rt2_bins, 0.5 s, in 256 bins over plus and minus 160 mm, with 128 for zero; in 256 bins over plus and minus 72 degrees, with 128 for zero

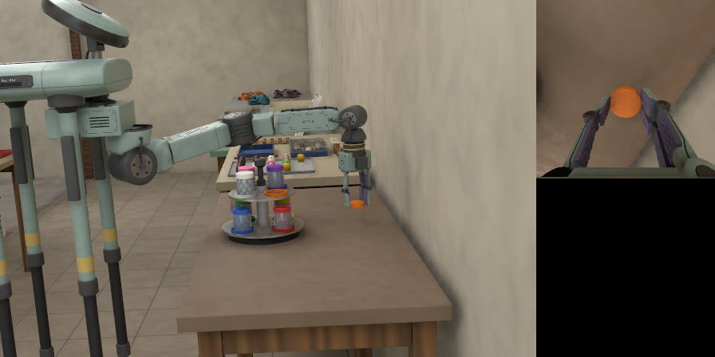R 865 67 64, 1 1 -100, 91 42 1, 47. Base. Camera 639 -1888 539, -2 98 -20, 100 1 -5

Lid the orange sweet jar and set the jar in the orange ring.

0 46 172 144 128 128 128 175 128 128 128
